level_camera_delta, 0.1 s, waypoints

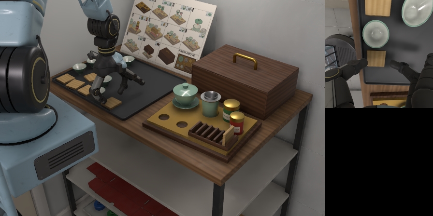R -209 801 1284, 0 100 0, 68 0 73, 57, tips 0 -42 166, 30 125 157, 0 39 167, -30 125 157. Base. Camera 838, -2 56 83, 100 3 0

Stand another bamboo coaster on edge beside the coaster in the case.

R500512500499500499501t500500500i500500500m500500500r500500500 B501500500
